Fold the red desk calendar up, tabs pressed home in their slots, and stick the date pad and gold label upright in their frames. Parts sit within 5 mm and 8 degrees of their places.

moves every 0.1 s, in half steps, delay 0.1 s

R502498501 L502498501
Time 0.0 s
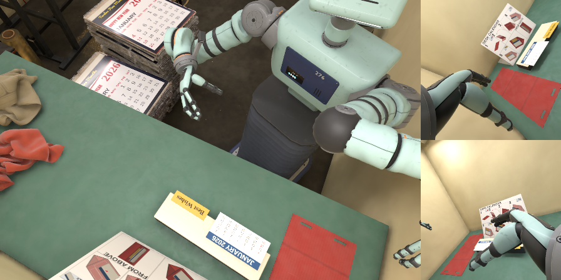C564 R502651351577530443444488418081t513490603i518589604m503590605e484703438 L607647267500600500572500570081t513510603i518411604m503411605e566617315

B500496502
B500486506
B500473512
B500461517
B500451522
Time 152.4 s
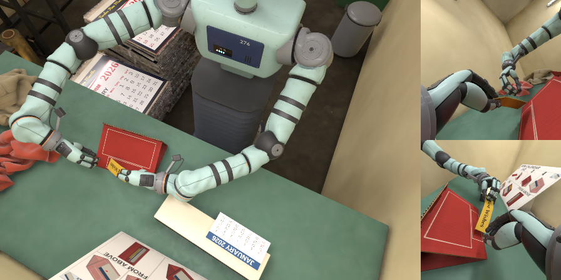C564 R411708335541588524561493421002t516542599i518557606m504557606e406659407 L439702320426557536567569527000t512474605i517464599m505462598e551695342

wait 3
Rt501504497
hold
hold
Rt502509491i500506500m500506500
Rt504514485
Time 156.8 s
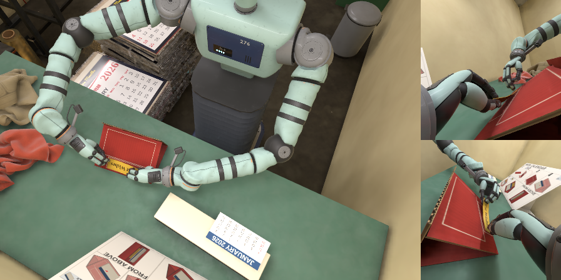C564 R415717340533594513559491419000t520565584i517569606m504562606e400660421 L442714326427559536568557546000t512474605i517464599m505462598e559698341

R503500505 L503496503
R503500503
R504502501i500496499m500499499
R504504501i501493499
R503506503i501490499m499499499
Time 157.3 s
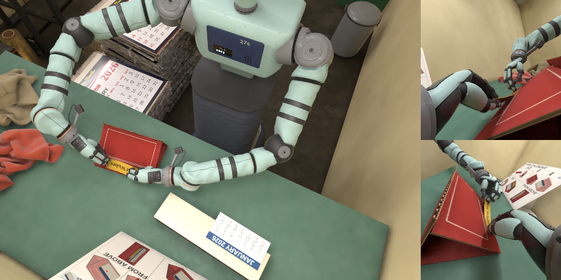C564 R415718341533593513559491419000t520565584i517569605m504562605e400660421 L442714326427559536568557546000t512474605i517464599m505462598e559698341

Ri501488499
Ri501486499m499500501
R503504503501500502500i500486499
Ri500486499 Lm500501499
Ri499486499m501500500 Lm499502498
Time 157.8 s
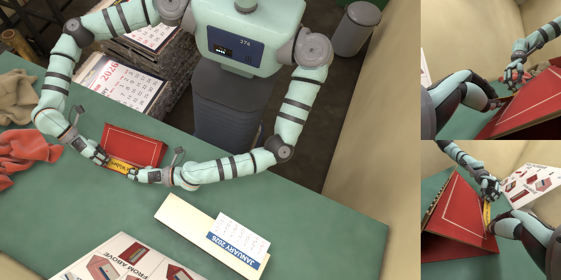C564 R415718341533594513558490419000t521564585i519566605m503562605e400661421 L442714326427559536568557546000t512474605i517464599m505462598e559698341

Ri498486499 Lt501500500i500496503m501494504
Ri498486498 Lt500499500i500493503m501495503
R501504504t498503497i498486497 Lm501495502
Ri499487497 Lt499500500i500495501m501496501
Ri500488497 Li500495502m502495501
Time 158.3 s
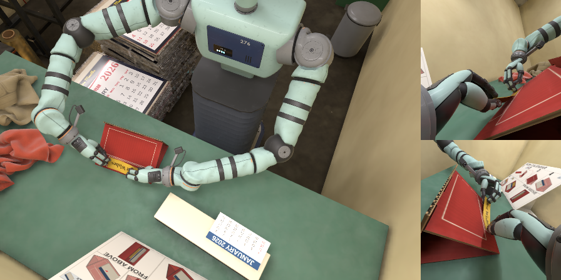C564 R415718341533594513558490419000t520563586i517565606m504562605e400661421 L442714326427559536568557546003t513473605i517458602m505457601e559698341

Li500494502m502495501
Ri502490498 Li499494502m501495501
Ri502491499 Li499495501m501495501
Ri503493500 Li499495501m501495501
Ri501497501 Li500495501m501495501
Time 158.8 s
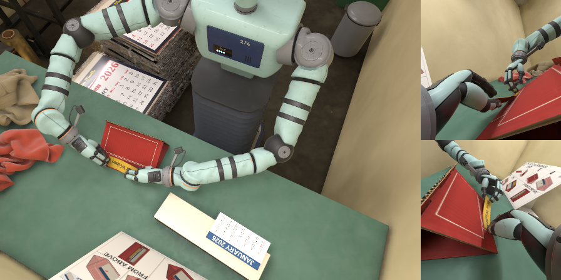C564 R415719341533594513558491419000t520563585i518563604m504562605e400661421 L442714326427559536568557546011t512474605i517451604m507449603e559698341

Ri500499501 Li500495501m501495501
Ri499499501 Li500495501m501495501
Ri499499500 Li500495500m502495501
Li500496500m502495501
Li499495500m502495500
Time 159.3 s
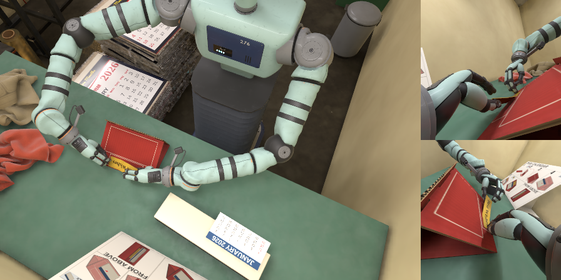C564 R415719341532594513558491419000t520563585i518567606m504562605e400661421 L442714326427559536568557546019t512474605i517444605m508441604e559698341

R504498501i500498500 Li499494500m501496500
R504500501 Li499494500
L504496501i499494500
Ri500497500 L508496500
Ri500496499 L515496498
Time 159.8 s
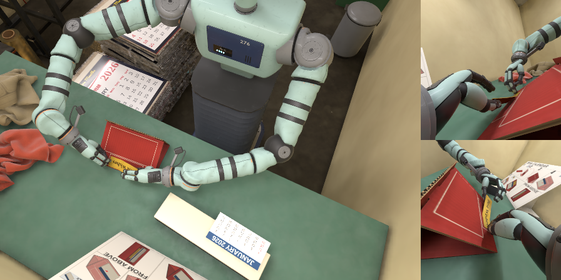C564 R415719341532594513558491419000t520564585i518568606m504562605e400661421 L442714326427559536568557546025t512474605i517438605m509435605e559698341

L520496498
Ri500498500 L523494494e517498493
L527494494e519496491
L531490493
L536480490
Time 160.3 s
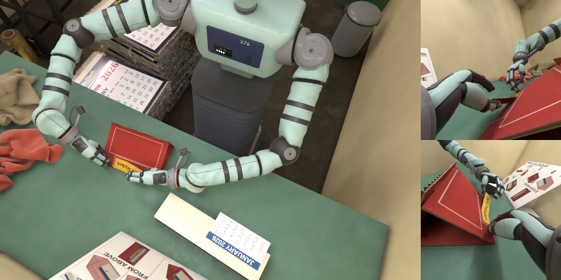C564 R415719341532594513558491419000t520564585i517568605m504562605e400661421 L446714324427559536568557546026t512474605i517437605m509434605e564697339

L543466490
L550448492
L554438493
L547444497t501500500
L535458502
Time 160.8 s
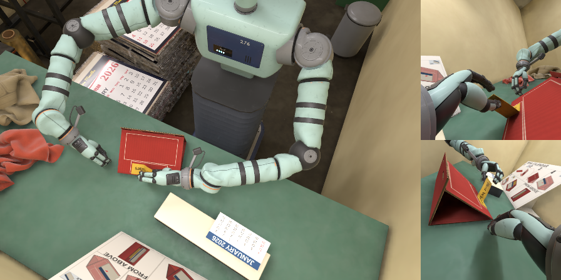C564 R415719341532594513558491419000t520564585i517568605m504562605e400661421 L458704321427559535568557546026t512474605i517437605m509434605e577688332

L518474501
hold
L501496502
hold
L503496503
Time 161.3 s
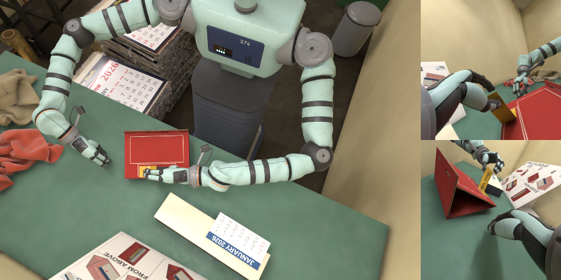C564 R415719341532594514558491419000t520564585i517568605m504562605e400661421 L463699321427559536568557546026t512474605i517437605m509434605e582683330

hold
R499486504
R489470507
R479454508
R473446506500502500500
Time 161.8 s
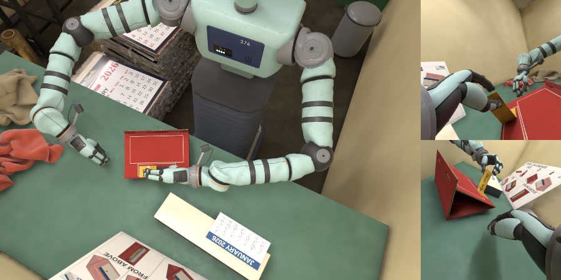C564 R414717342532594513558491419000t520564585i517568605m504562605e400660422 L463699321427559536568557546026t512474605i517437605m509434605e582683330

R466446502 L494496505
R458450494498504499500 L479496506500502500500
R459458492498506499500 L468496509
R465468491 L464496510500502500500
R478478496499504502500 L464496510500502500500
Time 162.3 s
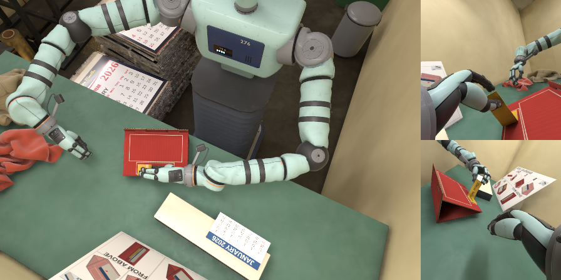C564 R403704341533594511556490418000t520564585i517568605m504562605e400654421 L458698322428559537569557545026t512474605i517437605m509434605e578684330

R494488500499502502500 L465496510500502500500
R501494502 L465496510500502500500
L465496510499502502500
L466496509499502502500e457506512
L466496509500502500500e457500510
